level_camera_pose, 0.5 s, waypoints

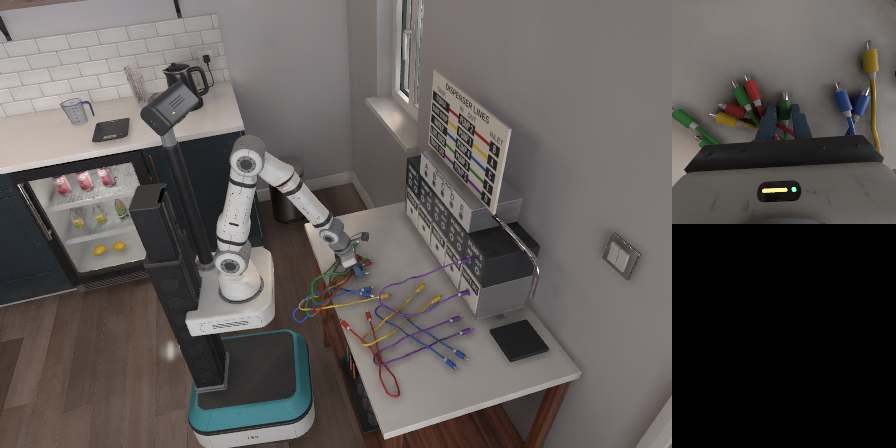R 16 1199 1218, 39 92 6, 13 0 -99, 21. Base. Camera 1997, -4 63 78, 100 6 0
R504800554539592506513500401021 B500500500

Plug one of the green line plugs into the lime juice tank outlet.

R504800554539592506513500401001
